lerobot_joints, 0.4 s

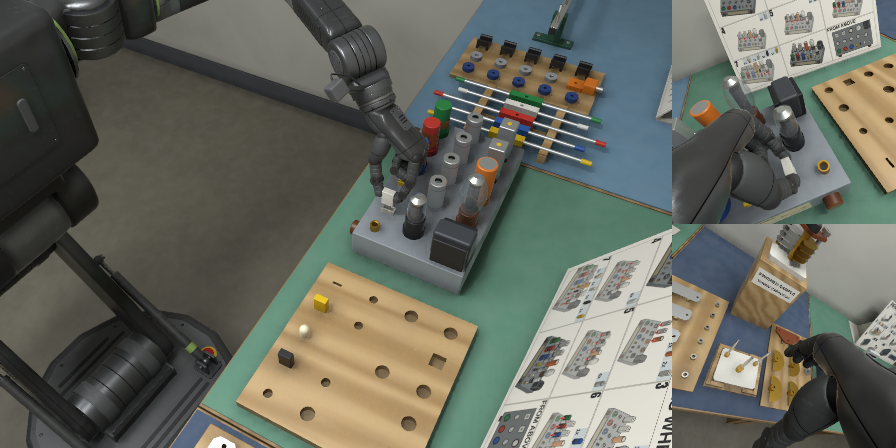R joints 111 75 -87 117 -105 85 -128, 443 -352 248, 0 0 -100, 98 -19 0, 96, tips 15 -12 123, 21 106 124, 4 106 125, -13 107 122, -28 104 102. L joints 84 80 -90 108 78 -42 44, 482 346 85, 3 -35 -93, -100 -9 0, 7, tips 16 -30 124, 15 -61 125, 7 -45 64, -10 -42 56, -22 -42 51. Torso joints 307. Base. Camera 773 -259 807, -35 54 -77, 84 54 -1
{"right_j1.pos": 111.3, "right_j2.pos": 74.7, "right_j3.pos": -86.6, "right_j4.pos": 116.6, "right_j5.pos": -104.8, "right_j6.pos": 84.9, "right_j7.pos": -127.7, "right_grip.pos": 100, "right_thumb_x.pos": 15.0, "right_thumb_y.pos": -12.0, "right_thumb_z.pos": 123.1, "right_index_x.pos": 21.1, "right_index_y.pos": 105.6, "right_index_z.pos": 124.2, "right_middle_x.pos": 3.9, "right_middle_y.pos": 106.2, "right_middle_z.pos": 125.3, "right_ring_x.pos": -12.6, "right_ring_y.pos": 106.7, "right_ring_z.pos": 121.6, "right_little_x.pos": -28.2, "right_little_y.pos": 104.4, "right_little_z.pos": 102.2, "left_j1.pos": 83.6, "left_j2.pos": 79.9, "left_j3.pos": -89.8, "left_j4.pos": 107.6, "left_j5.pos": 78.3, "left_j6.pos": -41.8, "left_j7.pos": 44.2, "left_grip.pos": 8, "left_thumb_x.pos": 15.6, "left_thumb_y.pos": -30.4, "left_thumb_z.pos": 123.9, "left_index_x.pos": 15.4, "left_index_y.pos": -60.6, "left_index_z.pos": 125.4, "left_middle_x.pos": 6.7, "left_middle_y.pos": -44.7, "left_middle_z.pos": 63.5, "left_ring_x.pos": -10.4, "left_ring_y.pos": -41.8, "left_ring_z.pos": 55.9, "left_little_x.pos": -22.0, "left_little_y.pos": -42.1, "left_little_z.pos": 50.7, "t1.pos": 306.6, "forward.pos": 0.0, "left.pos": 0.0, "turn_left.pos": 0.0}

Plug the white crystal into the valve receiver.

{"right_j1.pos": 111.3, "right_j2.pos": 74.7, "right_j3.pos": -86.6, "right_j4.pos": 116.6, "right_j5.pos": -104.8, "right_j6.pos": 84.9, "right_j7.pos": -127.7, "right_grip.pos": 100, "right_thumb_x.pos": 14.9, "right_thumb_y.pos": -11.9, "right_thumb_z.pos": 123.1, "right_index_x.pos": 21.1, "right_index_y.pos": 105.6, "right_index_z.pos": 124.3, "right_middle_x.pos": 3.9, "right_middle_y.pos": 106.2, "right_middle_z.pos": 125.3, "right_ring_x.pos": -12.6, "right_ring_y.pos": 106.7, "right_ring_z.pos": 121.6, "right_little_x.pos": -28.2, "right_little_y.pos": 104.3, "right_little_z.pos": 102.2, "left_j1.pos": 83.1, "left_j2.pos": 80.0, "left_j3.pos": -90.0, "left_j4.pos": 107.5, "left_j5.pos": 78.1, "left_j6.pos": -41.1, "left_j7.pos": 44.2, "left_grip.pos": 0, "left_thumb_x.pos": 17.0, "left_thumb_y.pos": -49.8, "left_thumb_z.pos": 117.4, "left_index_x.pos": 18.3, "left_index_y.pos": -41.6, "left_index_z.pos": 118.3, "left_middle_x.pos": 6.6, "left_middle_y.pos": -44.1, "left_middle_z.pos": 63.7, "left_ring_x.pos": -10.1, "left_ring_y.pos": -41.7, "left_ring_z.pos": 56.4, "left_little_x.pos": -21.5, "left_little_y.pos": -41.9, "left_little_z.pos": 51.1, "t1.pos": 306.6, "forward.pos": 0.0, "left.pos": 0.0, "turn_left.pos": 0.0}
